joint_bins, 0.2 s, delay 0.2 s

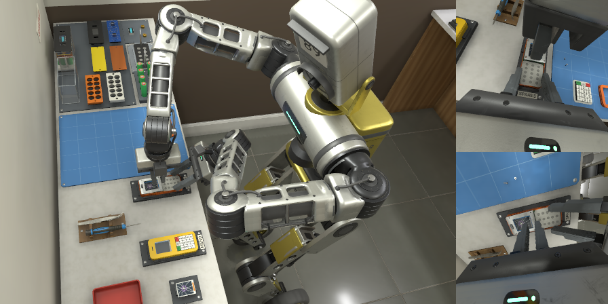R joints 105 26 -116 102 -81 69 -14, 422 -90 47, 0 0 -100, -100 9 0, 13. L joints 84 -7 -113 112 -148 97 -58, 371 -86 29, 76 -7 -64, -9 -100 1, 40. Torso joints 348. Base. Camera 572 534 1006, -30 -54 -78, -93 34 12

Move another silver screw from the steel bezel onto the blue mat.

128 127 128 128 128 128 129 30 128 128 128 128 128 128 128 93 128 128 128 128
